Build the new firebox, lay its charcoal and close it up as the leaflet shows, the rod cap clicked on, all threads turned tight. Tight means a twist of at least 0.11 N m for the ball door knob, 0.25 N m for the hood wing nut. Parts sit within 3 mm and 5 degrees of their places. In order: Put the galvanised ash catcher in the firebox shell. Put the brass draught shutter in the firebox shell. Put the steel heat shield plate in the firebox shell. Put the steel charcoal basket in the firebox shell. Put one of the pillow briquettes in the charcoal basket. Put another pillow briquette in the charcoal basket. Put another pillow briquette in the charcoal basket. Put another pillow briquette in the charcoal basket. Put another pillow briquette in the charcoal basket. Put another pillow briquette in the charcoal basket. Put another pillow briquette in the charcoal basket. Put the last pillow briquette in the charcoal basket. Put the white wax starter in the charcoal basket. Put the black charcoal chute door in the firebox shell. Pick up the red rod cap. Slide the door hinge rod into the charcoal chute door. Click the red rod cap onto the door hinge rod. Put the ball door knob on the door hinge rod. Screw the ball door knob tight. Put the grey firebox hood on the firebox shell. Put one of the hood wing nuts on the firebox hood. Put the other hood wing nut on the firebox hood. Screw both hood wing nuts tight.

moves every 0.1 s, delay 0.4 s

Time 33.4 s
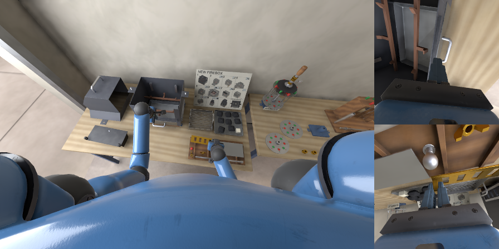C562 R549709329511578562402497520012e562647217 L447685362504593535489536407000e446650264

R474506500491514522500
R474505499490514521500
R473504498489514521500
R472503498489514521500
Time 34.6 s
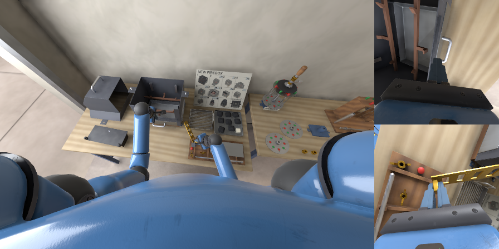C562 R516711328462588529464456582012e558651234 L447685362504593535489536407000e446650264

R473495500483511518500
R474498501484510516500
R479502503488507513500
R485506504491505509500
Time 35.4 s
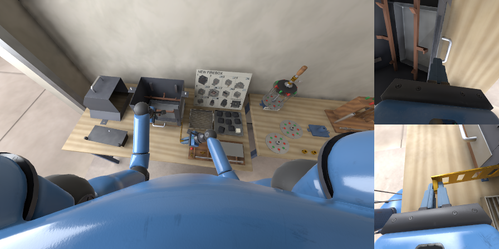C562 R492709328426567509509496600012e555653247 L447685362504593535489536407000e446650264

hold
hold
hold
R501499500501500501500
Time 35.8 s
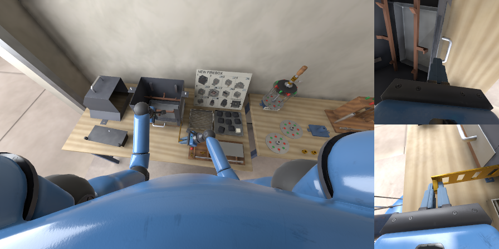C562 R490711329424565508511500599012e554653249 L447685362504593535489536407000e446650264

hold
hold
hold
R497499504
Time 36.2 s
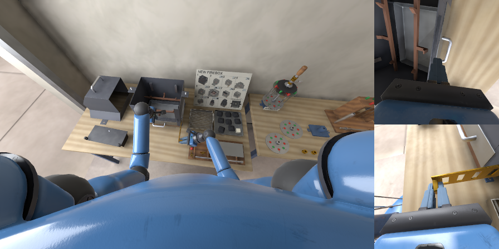C562 R490711329424565509511500599012e554653249 L447685362504593535489536407000e446650264

R495498508501501499500
R497498509
R500498510
R501499511
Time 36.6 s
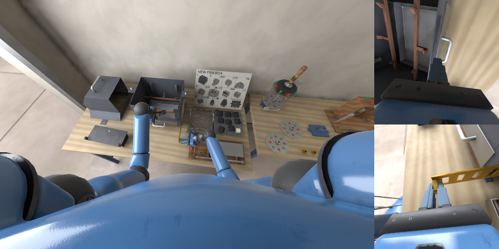C562 R490711329424564509511500599012e554653249 L447685362504593535489536407000e446650264

R502499513
R503499516
R503499520
R503499527
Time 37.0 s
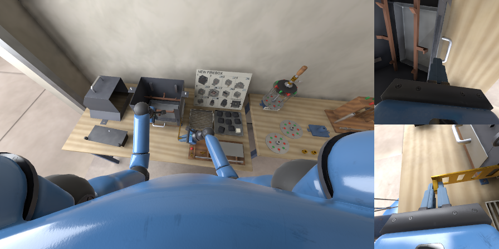C562 R489710334425565510512499599012e553653252 L447685362504593535489536407000e446650264

R504499533
R505498536
R505498537
R505498537
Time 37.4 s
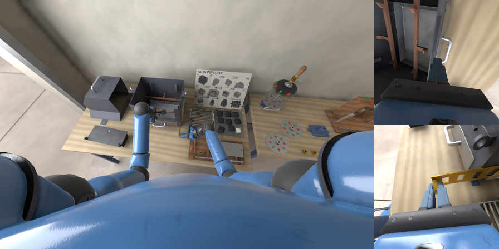C562 R490710342425565509512500599012e552652259 L447685362504593535489536407000e446650264

R505499536
R505499534
R504498530
R503498523
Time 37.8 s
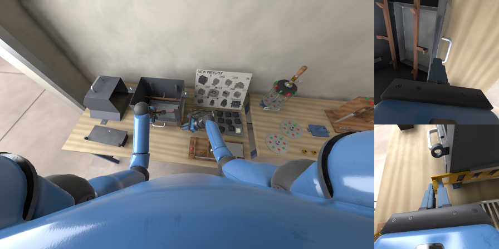C562 R492710358425565509512500599012e550649275 L447685362504593535489536407000e446650264

R502499515500500500511
R502499507
hold
hold
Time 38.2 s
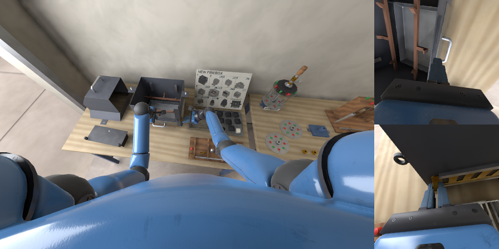C562 R494710372425565509512500599012e548642292 L447685362504593535489536407000e446650264

hold
R500501499
hold
hold
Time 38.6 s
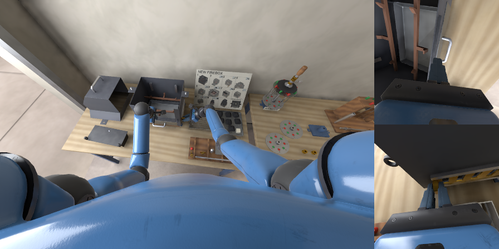C562 R494710375424565509512500599021e548638298 L447685362504593535489536407000e446650264

hold
hold
hold
R500499499
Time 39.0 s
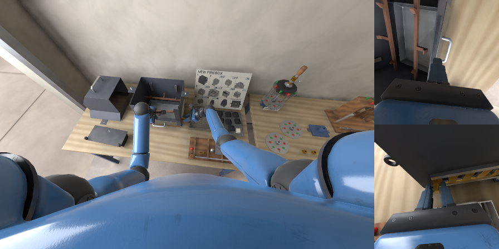C562 R494710375424565509512500599023e548638298 L447685362504593535489536407000e446650264

hold
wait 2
R511490498 L501499493500499500500
R522479497501500499500 L502499485499498500500
R527469498503499498500 L503501476499498500500
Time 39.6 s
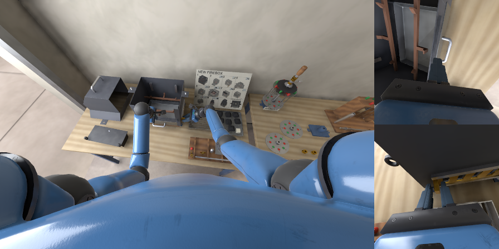C562 R494710375425565509512500599023e548638297 L447685362504593535489536407000e446650264

R527460500507498495500 L502502471
R523452504513497491500 L500501473501501500500
R517446507518497487500 L499498479501502500500
R515443507521498486500 L499498489500502500500
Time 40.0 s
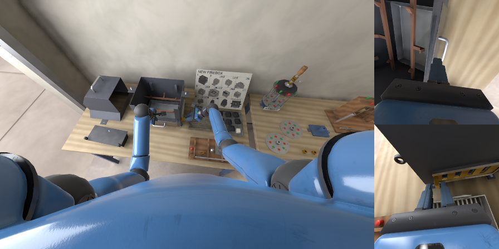C562 R501704374425566510512498599023e550641293 L448685358503594535491535407000e446651261

R515442505522499486500 L499500497
R518444503523501487500
R520446502523502488500
R519456500519502491500
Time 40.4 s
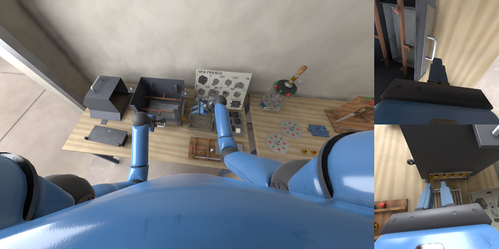C561 R510682376436573523506475597023e552646284 L448685347504593535489536407000e446652250

R515469499514501493500
R508483500508501496500
hold
hold
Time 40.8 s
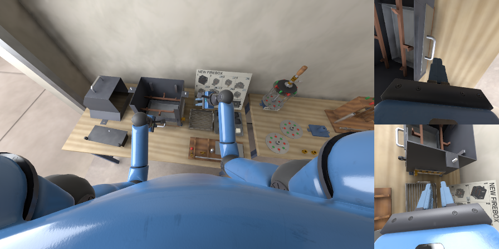C562 R519658377451572549500444583023e552648276 L448685347504594535489535407000e446652250

hold
hold
hold
L500499499
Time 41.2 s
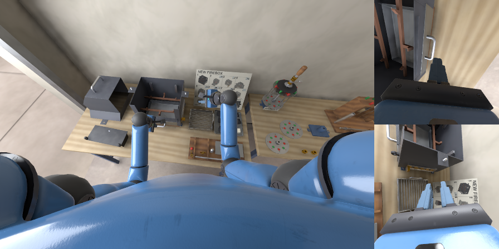C561 R522652377455569556498436577023e553649273 L448685347504594535489535407000e446652250

hold
L500500499
hold
hold
hold
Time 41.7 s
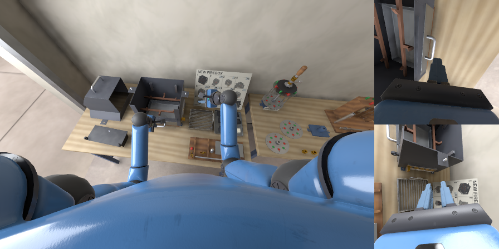C561 R522652377455569556498436577023e553649274 L448685347504594535489535407000e446652250

B498499494
B493497483
B487494469
B482492458
B478491448
B475490439
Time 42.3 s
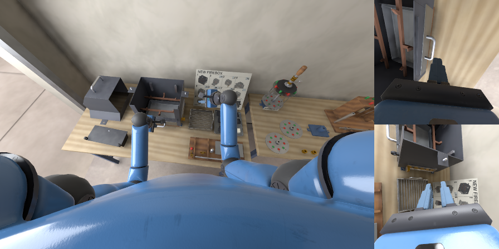C562 R522652377455569556498436577023e553649273 L448685347504594535489535407000e447652249

B472489432
B470489428
B470489427
B471490428
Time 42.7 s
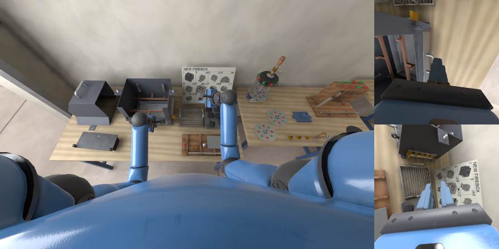C562 R522652377455569556498436577023e553649273 L448685347504594535489535407000e446652249

B472490430
B473490436
B477491444
B481492453
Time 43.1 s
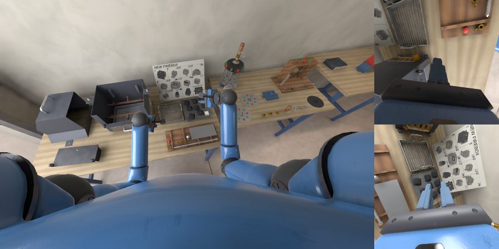C562 R522652377455569556498436577023e553649273 L448685347504594535489535407000e446652249

B486494464
B491496477
B496498489
hold
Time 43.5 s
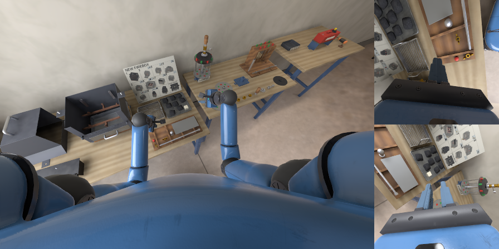C561 R522652377454569556498436577023e552649274 L447685347504594535489535407000e446652250

hold
hold
hold
hold
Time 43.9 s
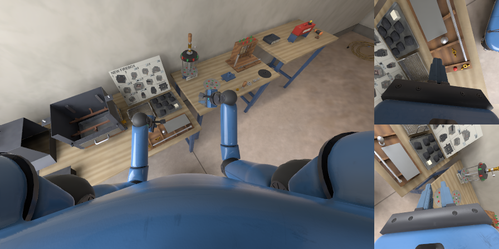C561 R522652377454569557498436577023e552649274 L447685347504594535489535407000e446652250

L506503501499506503533
L511507503498513506500
L515509505498519508500
L517511505498523510500
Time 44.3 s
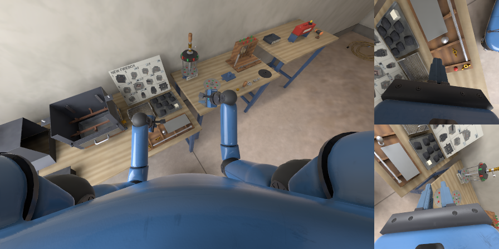C562 R522652377455569556498436577023e553649273 L448685347504594535489535407000e447652249

L518511505498525512500
L518511506498525512500
L517510506498525511500
L515509506498525511500
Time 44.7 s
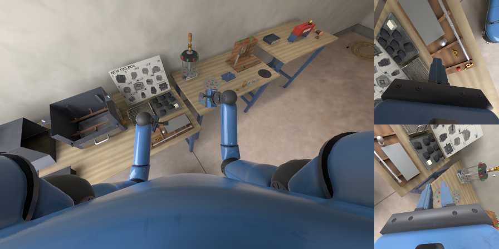C561 R522652377455569556498436577023e553649274 L452688348503595532470532410000e447652252

L514509506499525511500
L514509506499525511500
L513508506499525511500
L513507507499525511500
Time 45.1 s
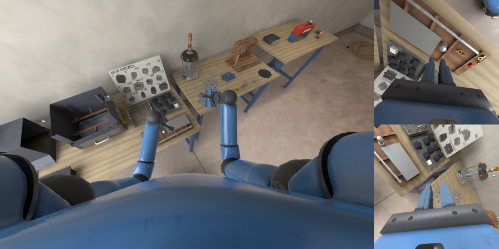C561 R522652377455569556498436577023e553649274 L460693351497596529433520428022e449652256

L513507507499525512500
L512507507499524512500
L512507507498524512500
L512507507498525512500
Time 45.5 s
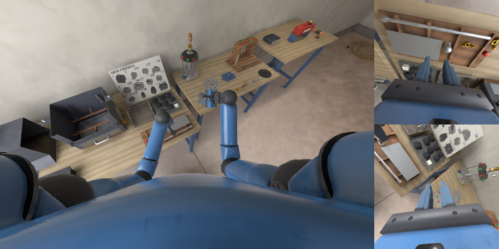C562 R522652377455569556498436577023e553649273 L466697353492595530409505459033e451651259

L512507506498525512500
L512507507499524512500
L512507507498524512500
L512507507498525512500
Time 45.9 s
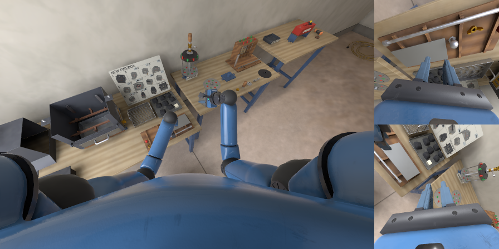C562 R522652377455569556498436577023e553649274 L472700357486594532401486496033e454650263

L512506507498525512500
L512507506498524512500
L512509506498523512500
L511510506498522512500
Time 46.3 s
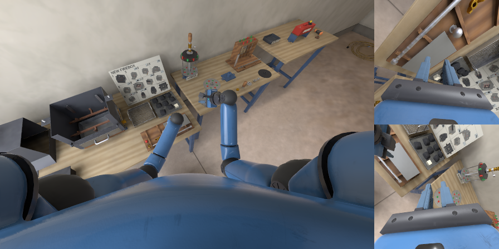C561 R522652377455569556498436577023e553649274 L477704360481592535411468534033e456649265

L509511505499519510500
L507512503499514508500
L504508501499507504500
hold
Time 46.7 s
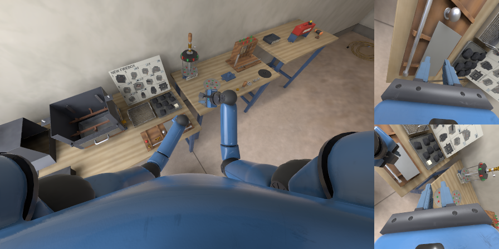C562 R522652377455569556498436577023e553649274 L482707363478589540437455564033e459648268

hold
hold
hold
hold
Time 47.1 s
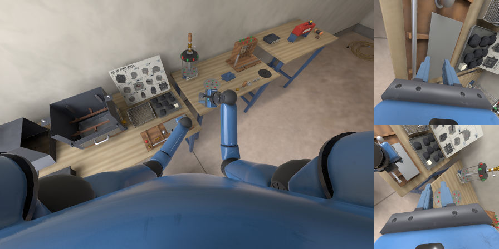C562 R522652377455569556498436577023e553649273 L485712364476587543458450576033e461647270

L499500501
hold
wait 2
L500510500
L500519500
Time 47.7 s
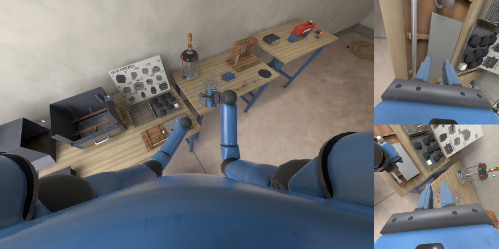C562 R522652377455569556498436577023e553649274 L485712364476587543458450576033e461647270

L499519499
L499514500501501501500
L498508503502500501500
L498503505503500501500
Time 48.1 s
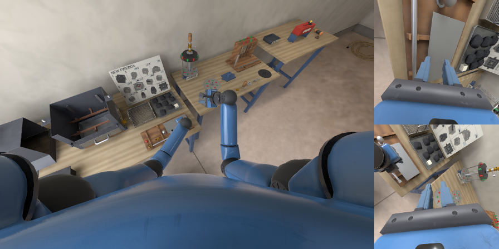C561 R522652377455569556498436577023e553649274 L485715365476587543458450576033e462647270

L496500508504500502500
L496498508504499503500
L499493502
L503490495501500500481
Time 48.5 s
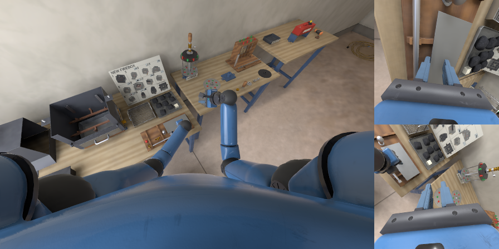C562 R522652377455569556498436577023e553649273 L484720365475586545459448575033e462647271

L504489491502500501500
L504490492503500502500
L503493493506500503500
L503496496509500505500
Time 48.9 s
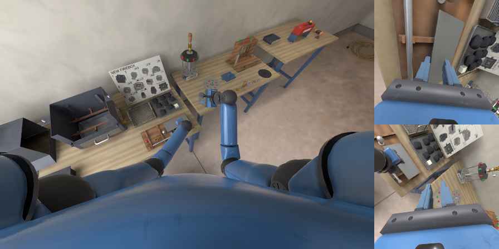C562 R522652377455569556498436577023e553649273 L484718367473583549460444572033e463646272

L502498496512500507500
L502498495514500508500
L503497494515500509500
L503496494514500508500
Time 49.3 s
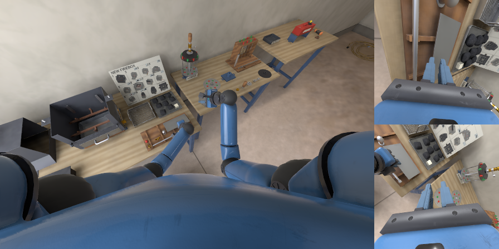C561 R522652377455569556498436577023e553649274 L485715364470578555462437568014e462648267

L503497495512500506500
L502498497509500505500
L501499499
hold
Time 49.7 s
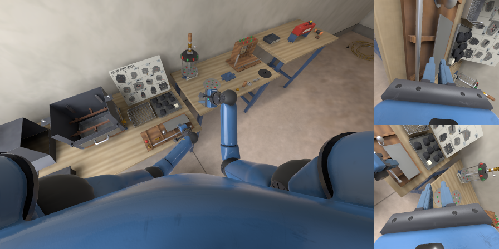C562 R522652377455569556498436577023e553649274 L487714362461560569471420553014e463649263

L500500500500500500500
hold
L500501500
L499506502
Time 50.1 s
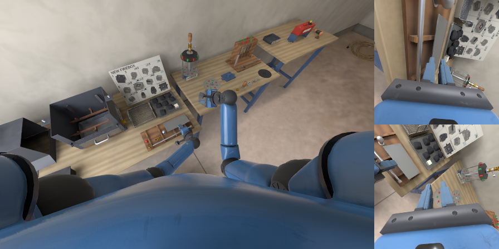C562 R522652377455569556498436577023e553649273 L487713361458550575476414544014e464649262

L497511504499501500500
L496511505
L496508506
L495506508
L495505509
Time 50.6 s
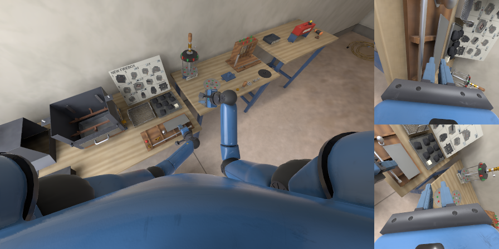C561 R522652377455569556498436577023e553649274 L487715361458551575476414544014e465648263

L495504509
L496504508
L498502505
hold
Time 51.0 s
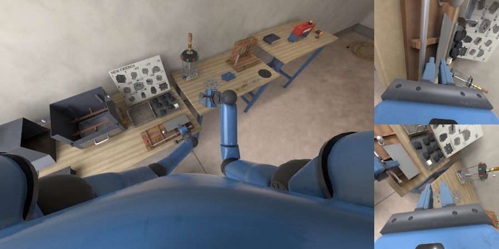C562 R522652377455569556498436577023e553649274 L485719365458551575476414545014e466647267

hold
L499499499500500500486
hold
L500500500
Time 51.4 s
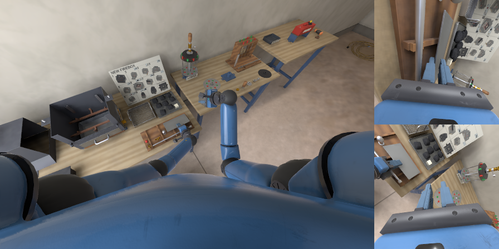C562 R522652377455569556498436577023e553649273 L484720367458551575476414545014e468646270

hold
hold
hold
hold
hold
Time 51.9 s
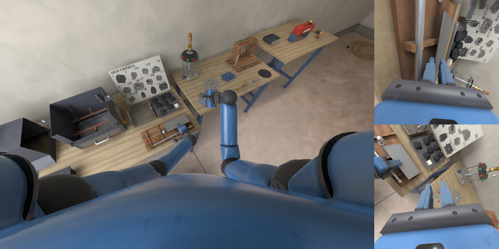C561 R522652377455569556498436577023e553649274 L483720367458551575476414545011e467646270

L500494501
L499486503
L498481505
L497476505
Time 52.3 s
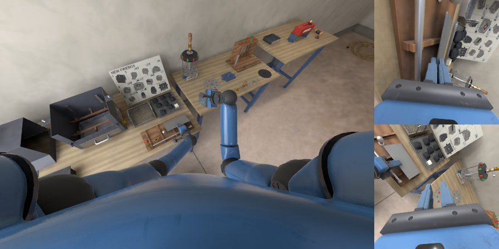C561 R522652377455569556498436577023e553649274 L483720367458550576476413544007e468646270

L497469503
L497459504
L490450506499501501500
L481444509498502501500
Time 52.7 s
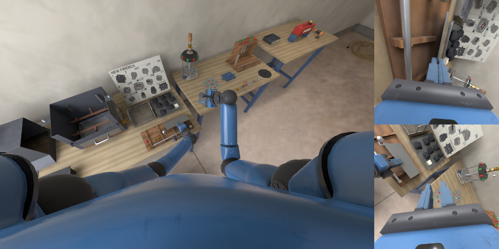C562 R522652377455569556498436577023e553649274 L483714369458550576476414544003e465647268

L473443512497502501500
L469446513497502501500
L467448513497503500500
L466449512497504499500
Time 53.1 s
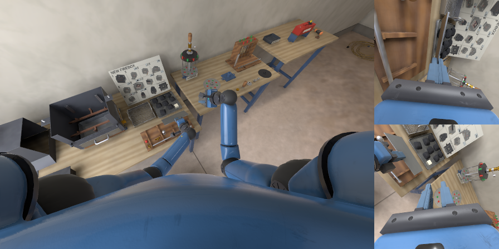C562 R522652377455569556498436577023e553649273 L480698370459553574476415547003e460650262

L465449510496504498500
L465450510496505498500
L466450511496507496500
L467450510494508494500
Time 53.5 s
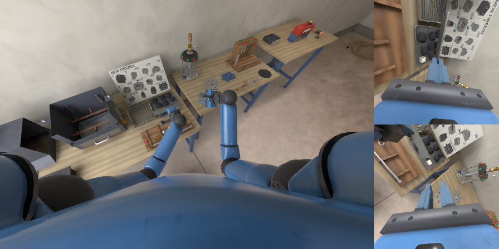C562 R522652377455569556498436577023e553649273 L467675376463558572478419554003e456650261

L469450510493510493500
L473452509494512493500
L480460506496511494500
L487471502497508496500
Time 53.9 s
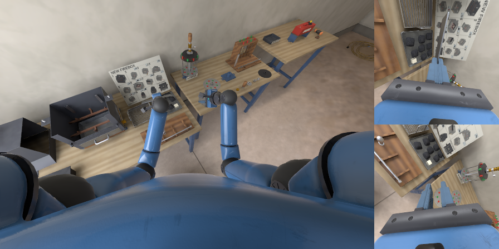C562 R522652377455569556498436577023e553649273 L452653381473566570479425563003e452649269

L494484500499504498500
hold
hold
L501498499500500500500
